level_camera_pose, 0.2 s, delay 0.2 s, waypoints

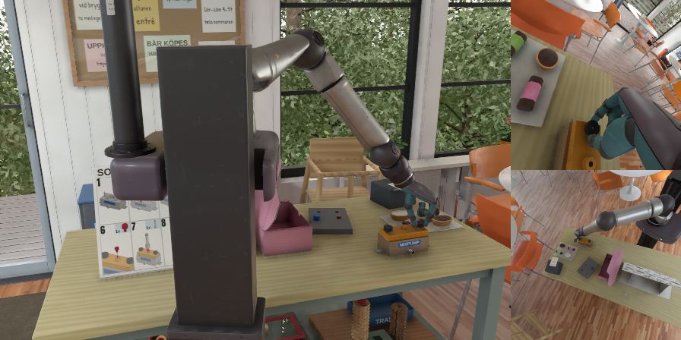R 456 513 1182, 0 100 0, 100 0 -7, 7, tips 10 32 123, 17 63 125, 6 45 63, -10 43 56, -22 41 51. Base. Camera 589, -1 28 96, 100 2 0
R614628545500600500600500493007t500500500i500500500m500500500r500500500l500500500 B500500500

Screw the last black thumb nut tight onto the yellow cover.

R614628545500600500600500492007t500498500i500502500m500500501
